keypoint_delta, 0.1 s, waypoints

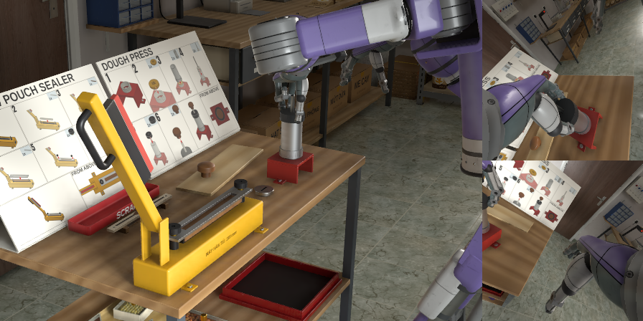R 322 562 1987, 0 100 0, -82 0 57, 96, tips 15 -12 123, 21 106 124, 4 106 125, -13 107 122. L 128 581 1800, -1 100 -1, 31 -1 -95, 50, tips 16 -14 125, 24 -79 125, 6 -79 125, -10 -42 57. Base. Camera 737, 0 36 93, 100 -1 0

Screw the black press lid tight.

R500501500500500500500500500 L499502499471500513532500489t501465490i498517497m500518495r500500499 B500500500
